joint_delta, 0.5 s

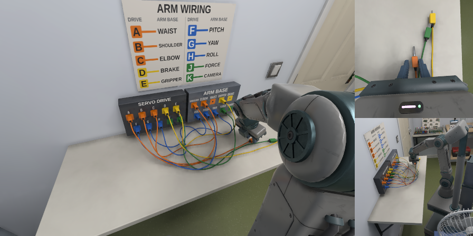R joints -4 5 -10 116 -32 45 73, 506 -128 20, 26 -42 -87, -85 -53 0, 26. Torso joints 356. Base. Head 6 36. Camera 11 159 464, 81 9 -58, 11 -99 0

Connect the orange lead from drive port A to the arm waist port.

R500496501494504509494474 B500500500
